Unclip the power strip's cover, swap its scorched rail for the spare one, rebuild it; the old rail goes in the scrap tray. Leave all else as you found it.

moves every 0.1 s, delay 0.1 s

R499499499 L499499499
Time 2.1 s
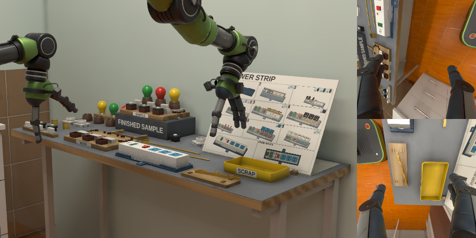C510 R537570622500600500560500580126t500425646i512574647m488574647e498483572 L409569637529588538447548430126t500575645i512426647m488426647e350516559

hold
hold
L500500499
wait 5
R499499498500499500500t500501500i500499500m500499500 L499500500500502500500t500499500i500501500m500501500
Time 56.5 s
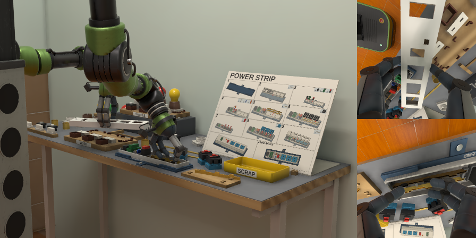C510 R495600645517597515440498580044t500469630i512533631m488528630e458519570 L442579694500600499525501597052t500533645i512465646m488465646e374516619

R500486499
R501483499
R508483496
R517486493
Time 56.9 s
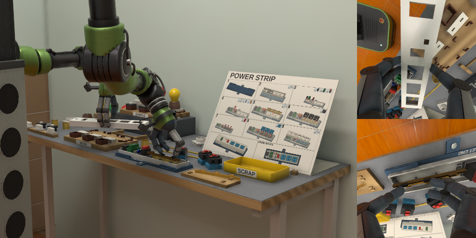C510 R495595645517597515439498580044t500469630i512533631m488528630e458519568 L442579694500600499525501597052t500533645i512465646m488465646e374516618

R530489489
R542491486
R551492483
R555493481
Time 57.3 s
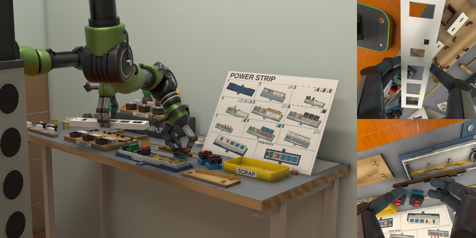C510 R506591641516597515439498580044t500469630i512533631m488528630e459519567 L442579694500600499525501597052t500533645i512465646m488465646e374516618

R558495480
R558497480
R558498480500499499500
R558499481
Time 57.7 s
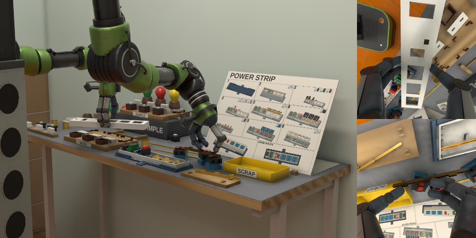C510 R527590635516597515439497580044t500469630i512533631m488528630e462519567 L442579694500600499525501597052t500533645i512465646m488465646e374516618

R559499480
R558499480
R555499481
R551500483
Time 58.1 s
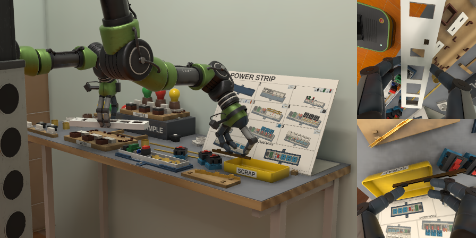C510 R548590628516597516439497579044t500469630i512533631m488528630e469517571 L442579694500600499525501597052t500533645i512465646m488465646e374516618

R541505486
R530511489
R516515494
R506517497
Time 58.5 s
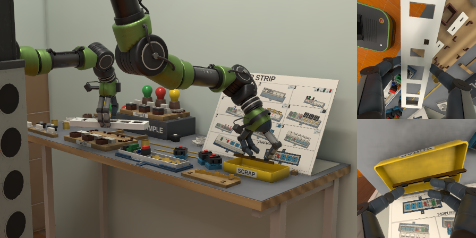C510 R563593623516597516439498579044t500469630i512533631m488528630e478515575 L442579694500600499525501597052t500533645i512465646m488465646e374516618

R500518499
R499517500
R498513500
R499507500
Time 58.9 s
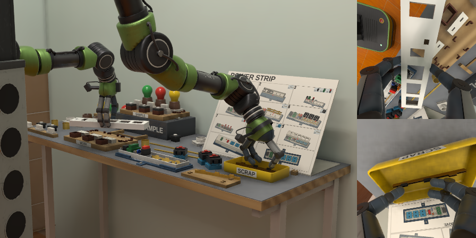C510 R564600623517597515439498579044t500469630i512533631m488528630e481514577 L442579694500600499525501597052t500533645i512465646m488465646e374516618

R499503499
hold
hold
hold
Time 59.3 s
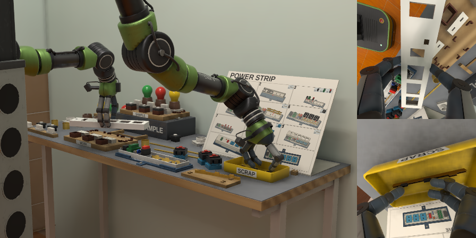C510 R564601623517597515439498579044t500469630i512533631m488528630e482513577 L442579694500600499525501597052t500533645i512465646m488465646e374516618

Rt500502499i500497499
Rt500501500i500499500
Rt500499500i500501501m500501500
Rt500498500i500502503m500503500
Rt500496502i500504505m500504500
Rt500496503m500506503
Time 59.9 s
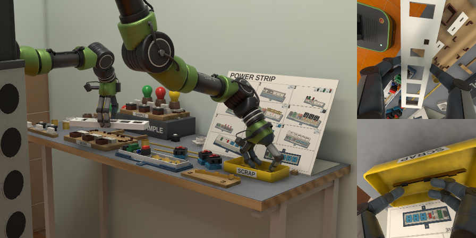C510 R564601623517597515439498579045t500469630i512534632m488529630e482513577 L442579694500600499525501597052t500533645i512465646m488465646e374516618

Rt500497503
hold
hold
R499498500m500500501
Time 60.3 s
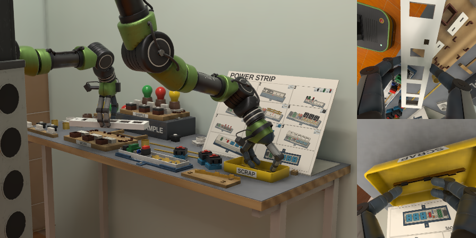C510 R564601623517597516439498579053t500464633i512535635m488534633e482513577 L442579694500600499525501597052t500533645i512465646m488465646e374516618

R498494499i500502502
R498486499
R497479498499499500500i500499499
R489481495500497500500i500498497
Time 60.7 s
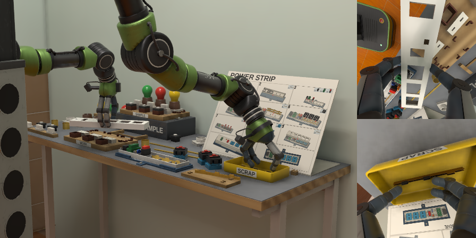C510 R564599623517597516439498579054t500464633i512537637m488534634e481514577 L442579694500600499525501597052t500533645i512465646m488465646e374516618

R478488490500495500500i500498497
R464495484500493500500
R454498479500491501500
R448499476501490501500
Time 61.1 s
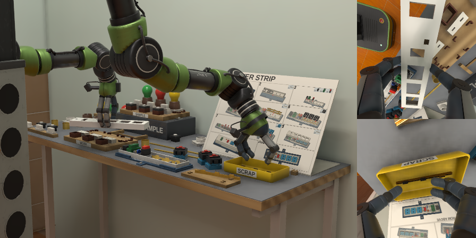C510 R558594620516597516435498576053t500464633i512535634m488534634e473517571 L442579694500600499525501597052t500533645i512465646m488465646e374516618

R448500476501490501500
R455501479501491500500
R465503484501493500500
R479504490
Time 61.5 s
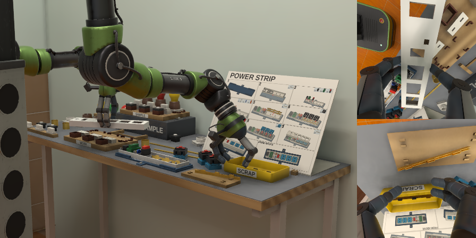C510 R540594612513597518426497567053t500464633i512535634m488534634e457520557 L442579694500600499525501597052t500533645i512465646m488465646e374516618

R491505496500498501500
hold
hold
hold
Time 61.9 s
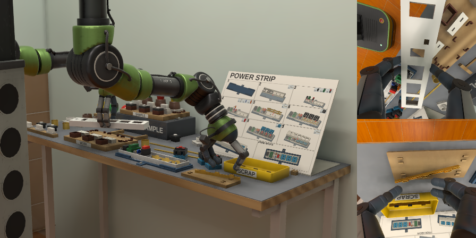C510 R535596610512597519424496564053t500464633i512535634m488534634e453520554 L442579694500600499525501597052t500533645i512465646m488465646e374516619

hold
hold
R498503499500500499500
R498507499
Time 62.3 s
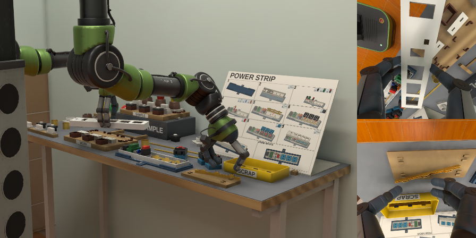C510 R535596610511597519424496564053t500464633i512535634m488534634e453520554 L442579694500600499525501597052t500533645i512465646m488465646e374516619

R499508499
R500507499500500499500
R500505499
R499504499
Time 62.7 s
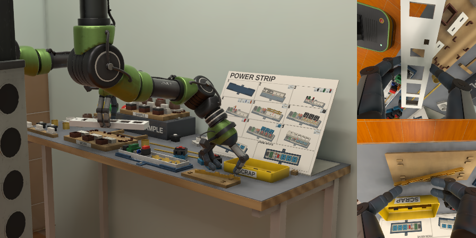C510 R535599610512597519424497564053t500464633i512535634m488534634e453520554 L442579694500600499525501597052t500533645i512465646m488465646e374516619

R499502500
R499501500
hold
hold
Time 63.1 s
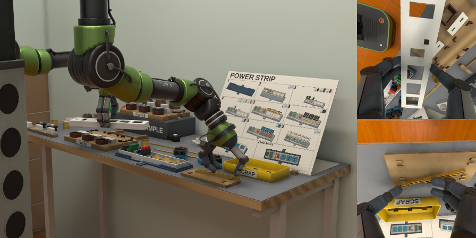C510 R535600610513597519424498564053t500464633i512535634m488534634e454520554 L442579694500600499525501597052t500533645i512465646m488465646e374516619

Rt500505497m500495497
R499502499
Rt500505497
Rt500500501i500498500m500501501
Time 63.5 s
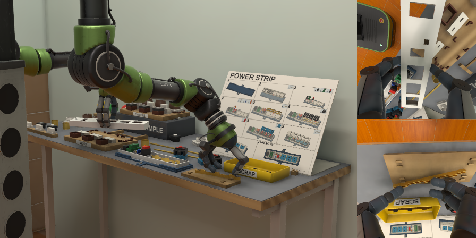C510 R535600610513597519423497564047t500468630i512534633m488530631e454520554 L442579694500600499525501597052t500533645i512465646m488465646e374516619

Rt500500501i500497500
Rm500501501
Rt500503498i500494497m500497498
hold
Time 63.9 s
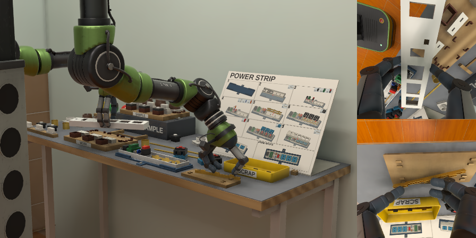C510 R535600610513597519423498564046t500469630i512533633m488531632e454520554 L442579694500600499525501597052t500533645i512465646m488465646e374516619

R499499499
R499497499
R499494499i500496499
R499491499
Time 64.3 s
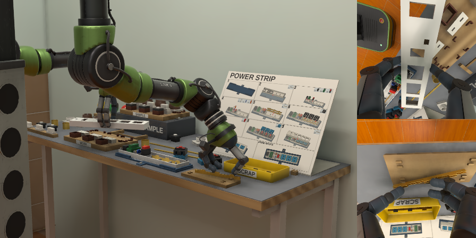C510 R535600609513597519423498564044t500469630i512533631m488528630e453520554 L442579694500600499525501597052t500533645i512465646m488465646e374516619

R499485500
R498480501
R494482507500501500500
R487488515500502500500
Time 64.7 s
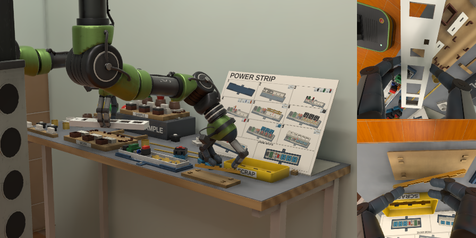C510 R534594610513597519424498564044t500469629i512533631m488528630e453520553 L442579694500600499525501597052t500533645i512465646m488465646e374516619

R476495525500504500500
R467497534500505500500
R458499539500507500500
R453499542500508500500
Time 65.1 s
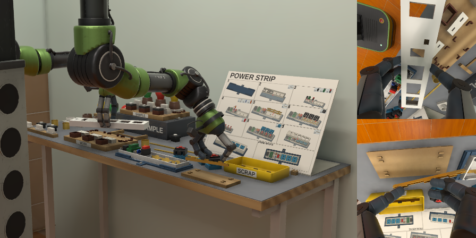C510 R526593619514597518427498568044t500469629i512533631m488528630e454520553 L442579694500600499525501597052t500533645i512465646m488465646e374516619

R449500542500508500500
R448500541500508501500
R449500538500507501500
R454500536500507501500
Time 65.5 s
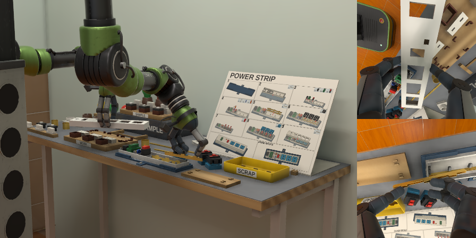C510 R508593634517597516434499575044t500469629i512533631m488528630e457520558 L442579694500600499525501597052t500533645i512465646m488465646e374516619

R462503529500505501500
R472507521500504501500
R483509511
R492509504
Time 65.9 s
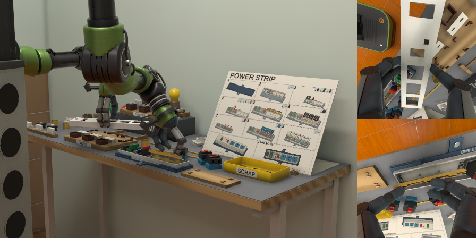C510 R495594644518597515439499579044t500469629i512533631m488528630e458519567 L442579694500600499525501597052t500533645i512465646m488465646e374516618

R497508500
R500505499501500501500
R500503499
hold
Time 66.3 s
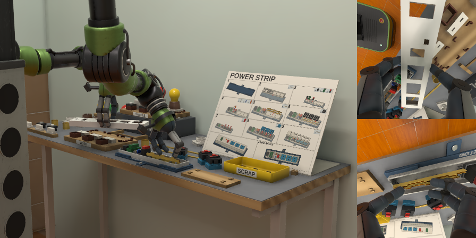C510 R494597645517597515440498580044t500469629i512533631m488528630e458519568 L442579694500600499525501597052t500533645i512465646m488465646e374516618

hold
hold
R500500500498501503500 Lt500468490m500531490
R500500500496501505500
R500501501
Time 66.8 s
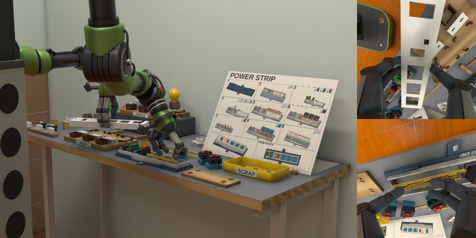C510 R494597644516598515440498580044t500469629i512533631m488528630e458519569 L442579694500600499525501597052t500533645i512465646m488465646e374516618

hold
R499502499
R499501499
R499502499 Lt500466489i500529491m500529491
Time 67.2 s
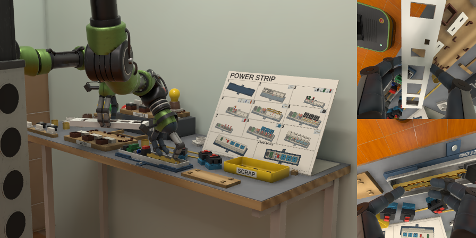C510 R494598645512599512440498580044t500469629i512533631m488528630e459518571 L442579694500600499525501597052t500534645i512466646m488466646e374516619

R500502499
R500502500
R500503500
R499503499
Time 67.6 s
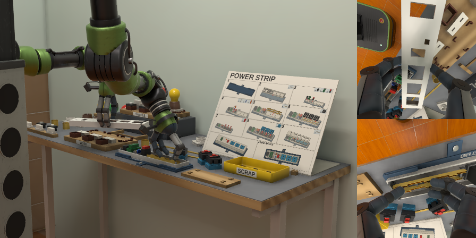C510 R494599645512599512440498580044t500469629i512533631m488528630e459518572 L442579694500600499525501597052t500534645i512466646m488466646e374516618

R499503499
hold
hold
hold
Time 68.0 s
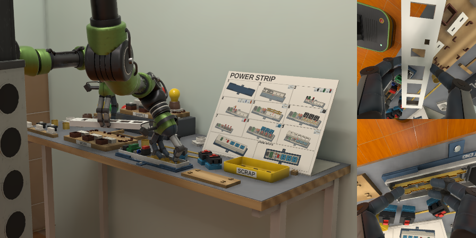C510 R494600645512599512440498580044t500469629i512533631m488528630e459518572 L442579694500600499525501597052t500534645i512466646m488466646e374516618

Ri500497499
Rt500501500i500499500
Rt500499500i500501501m500501500
Rt500497500i500502503m500503500
Rt500496503i500504506m500504501
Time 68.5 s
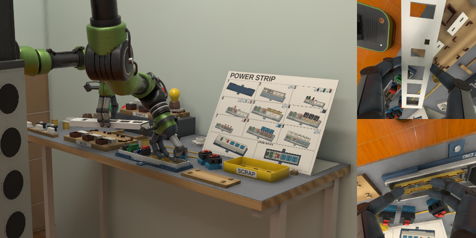C510 R494600645512599512440498580045t500469629i512533632m488529630e459518572 L442579694500600499525501597052t500534645i512466646m488466646e374516618

Ri500503505
Ri500503504
Ri500504503
R500501499
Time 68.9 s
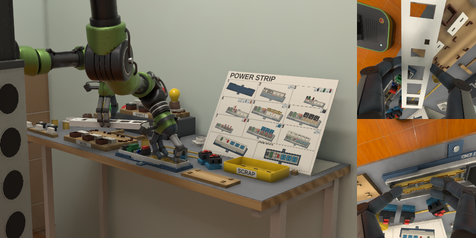C510 R494600645512599512440497580051t500465632i512534636m488532631e459518572 L442579694500600499525501597052t500534645i512466646m488466646e374516618

R500499499i500505503
R500496499
R500492500i500506503
R500489501500499500500
R502489507499493501500t500499500i500498497m500502502
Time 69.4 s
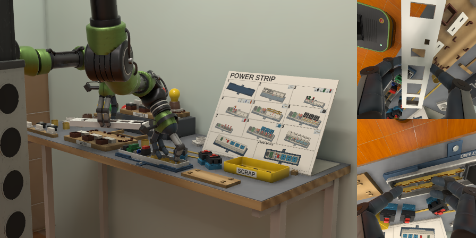C510 R494599645512599512440498580053t500465632i512538639m488532631e459518571 L442579694500600499525501597052t500534645i512466646m488466646e374516619

R506491514497486502500i500495495m500502503
R510493526495477503500m500502502
R513494534494470504500
R515494539493466504500
